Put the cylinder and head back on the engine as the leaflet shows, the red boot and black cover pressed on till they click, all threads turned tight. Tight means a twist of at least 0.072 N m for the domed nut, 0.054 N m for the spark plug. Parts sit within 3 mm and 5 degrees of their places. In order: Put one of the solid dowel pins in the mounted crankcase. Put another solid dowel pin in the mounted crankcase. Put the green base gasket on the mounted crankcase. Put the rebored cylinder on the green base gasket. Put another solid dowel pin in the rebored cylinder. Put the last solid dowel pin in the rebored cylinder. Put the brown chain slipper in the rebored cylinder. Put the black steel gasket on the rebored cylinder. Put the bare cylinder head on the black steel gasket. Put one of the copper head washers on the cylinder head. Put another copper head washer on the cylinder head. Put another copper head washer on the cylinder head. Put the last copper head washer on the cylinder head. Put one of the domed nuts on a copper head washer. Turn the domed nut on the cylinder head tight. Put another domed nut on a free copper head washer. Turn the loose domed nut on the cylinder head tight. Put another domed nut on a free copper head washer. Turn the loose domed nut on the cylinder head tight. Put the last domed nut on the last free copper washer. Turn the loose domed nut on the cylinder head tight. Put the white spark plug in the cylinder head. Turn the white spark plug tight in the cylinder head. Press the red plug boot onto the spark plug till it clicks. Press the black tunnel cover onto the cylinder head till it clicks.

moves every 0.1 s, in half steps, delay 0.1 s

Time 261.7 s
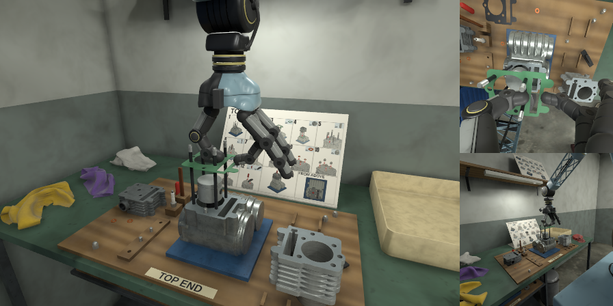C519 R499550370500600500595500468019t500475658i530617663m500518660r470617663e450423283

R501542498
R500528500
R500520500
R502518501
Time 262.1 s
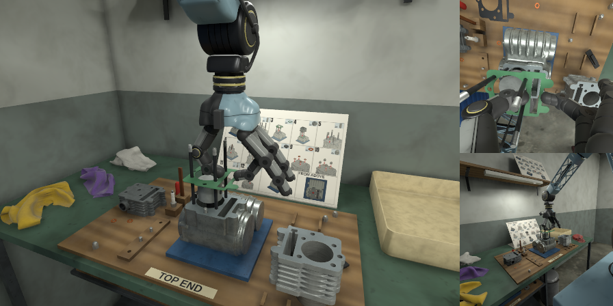C519 R499557370500600500595500467019t500475658i530617663m500518660r470617663e453425285

hold
R501504498
hold
hold
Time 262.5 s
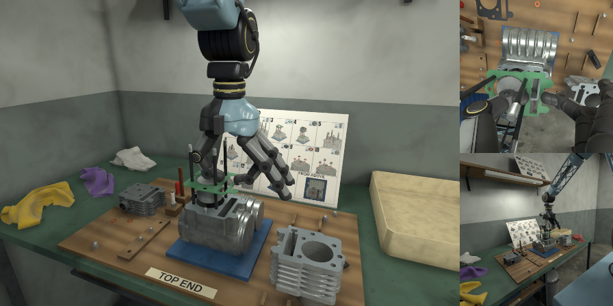C519 R499559370500600501595500467019t500475658i530617663m500518660r470617663e454425285

hold
Rt500502498i500502499m500499498r500502499
Rt500497499i500505496m500506499r500505496
Rt500495500i500507495m500510500r500507495
Rt500494500m500511501
Rt500494501m500507501
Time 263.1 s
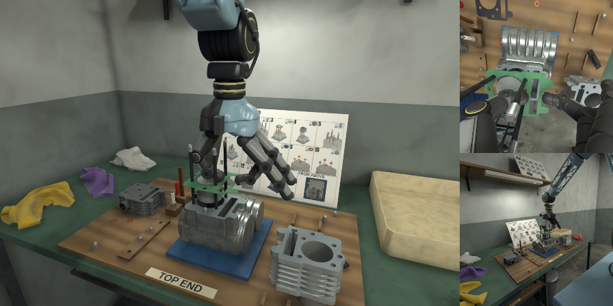C519 R499559370500600501595500467028t500472658i530623658m500524660r470623658e454425285

Rt500496501m500503500r500501499
Rt500499500
hold
hold
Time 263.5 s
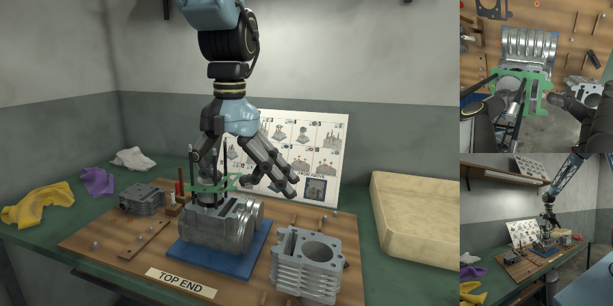C519 R499559370500600501595500468037t500469658i530625657m500529660r470625657e454425285

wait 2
R500492500
R499484502
R494486503
R489496508
R486500508
